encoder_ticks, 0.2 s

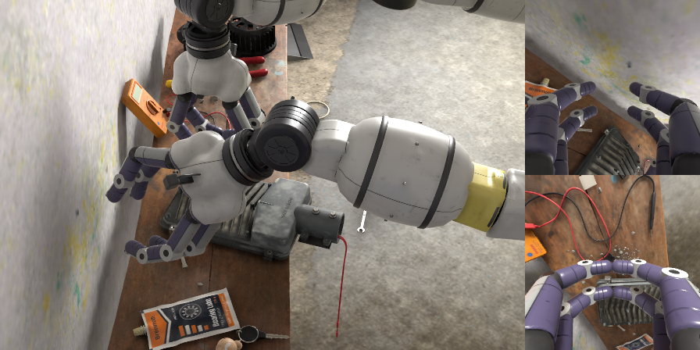R joints 128 13 -95 32 102 -98 -123, 1068 -292 51, 0 7 -100, -80 60 4, 0, tips 29 -12 210, 29 11 210, -29 12 211, -29 -12 211. L joints 123 -5 -81 29 -102 50 -34, 1268 -61 136, 70 -33 -63, 10 -83 55, 70, tips 29 48 233, 29 -48 233, -29 -47 232, -29 48 233. Torso joints 32. Camera 1302 826 1035, -21 -70 -68, -95 30 -2
3509,2194,965,2412,3212,928,646,0,29,-12,210,29,11,210,-29,12,211,-29,-12,211,3447,1994,1125,2373,888,2619,1662,70,29,48,233,29,-48,233,-29,-47,232,-29,48,233,32

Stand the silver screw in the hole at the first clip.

3504,2183,960,2400,3194,947,643,0,29,-11,209,29,10,208,-29,9,209,-29,-9,209,3446,1996,1124,2377,886,2617,1664,70,29,47,233,29,-48,233,-29,-47,232,-29,48,233,32
